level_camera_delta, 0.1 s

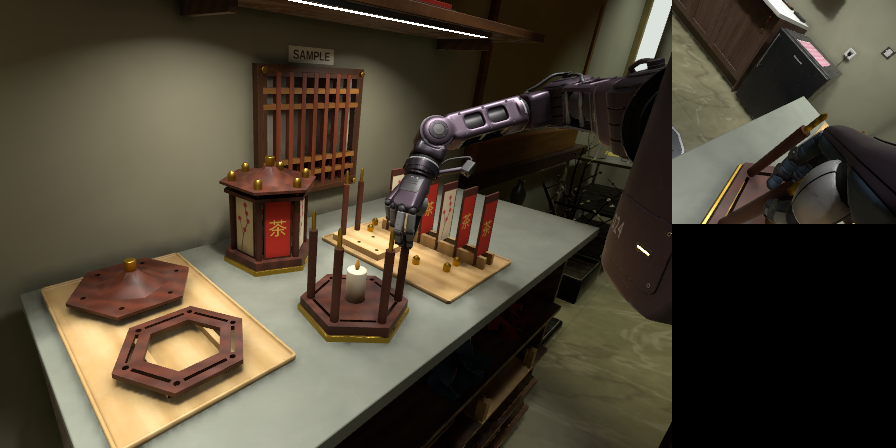R 149 288 657, 0 100 -2, -53 -2 -85, 8, tips 12 29 104, 20 48 105, 5 52 105, -8 36 47, -18 35 42. Base. Camera 446, 2 37 93, 100 -6 0

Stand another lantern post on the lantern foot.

R500500500500500500504t500497500i500503500m500503500r500500500l501499501 B500500500
